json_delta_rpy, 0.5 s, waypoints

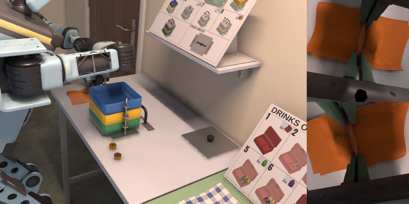R 430 115 27, 1 10 -99, 100 -1 0, 3. L 431 200 27, -1 -37 -93, -100 2 0, 7. Base. Camera -88 -1098 711, 51 72 -48, 84 -54 9

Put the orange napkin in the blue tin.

{"right": {"position": {"x": -17.7, "y": -26.7, "z": 159.9}, "rotation": {"roll": -0.4, "pitch": 0.2, "yaw": -0.1}, "grip": 0.05}, "left": {"position": {"x": -16.8, "y": -25.4, "z": 160.5}, "rotation": {"roll": 0.1, "pitch": 0.0, "yaw": 0.1}, "grip": 0.05}}
